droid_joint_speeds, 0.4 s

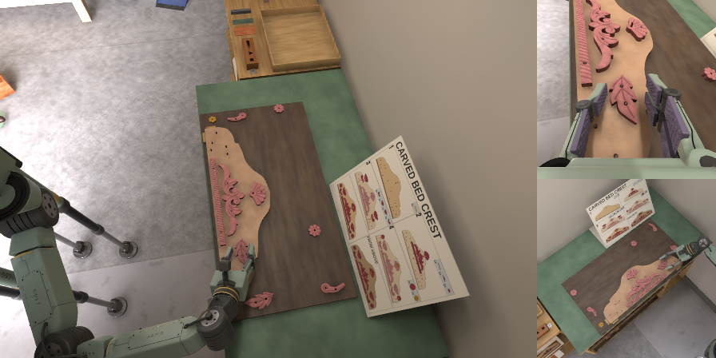R joints 68 80 -76 85 -51 78 -78, 779 -62 66, 15 82 -56, 98 -5 19, 53. Torso joints 581. Base. Camera 836 -289 1004, 2 45 -90, 100 2 3

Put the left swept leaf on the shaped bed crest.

[-0.07, 0.19, 0.05, -0.45, -0.05, 0.10, 0.03, 0.56, 0.000, 0.000, 0.000, 0.000]
